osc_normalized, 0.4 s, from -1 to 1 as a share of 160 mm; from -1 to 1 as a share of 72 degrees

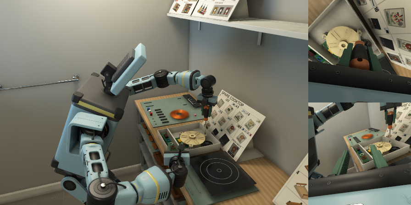R 442 -196 205, 1 100 -1, 100 -1 1, 50. L 648 152 188, 0 0 -100, 86 -51 0, 33. Base. Camera 395 -1115 855, -5 91 -42, 100 3 -4

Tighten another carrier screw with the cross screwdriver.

[0.000, 0.000, 0.000, 0.000, 0.000, 0.000, 0.09, 0.011, -0.010, -0.001, 0.001, 0.000, -0.680, 1.00, 0.000, 0.000, 0.000]
